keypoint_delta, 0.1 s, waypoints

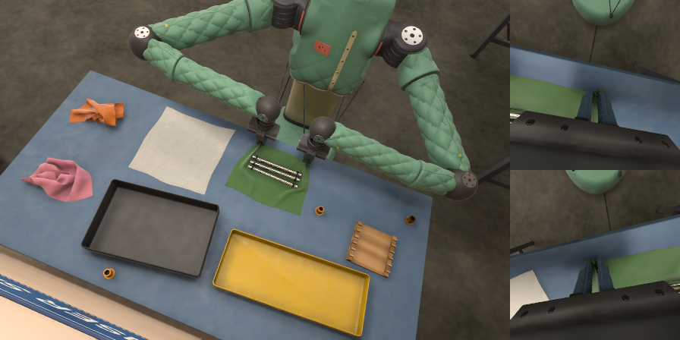R 125 1076 667, 0 100 0, 93 0 -36, 12. L 308 1076 595, 0 100 0, 93 0 -36, 11. Base. Camera 1089, 8 89 45, 100 -9 0

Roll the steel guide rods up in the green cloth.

R501502499507501499491501506 L500502501492500503509500496 B500500500
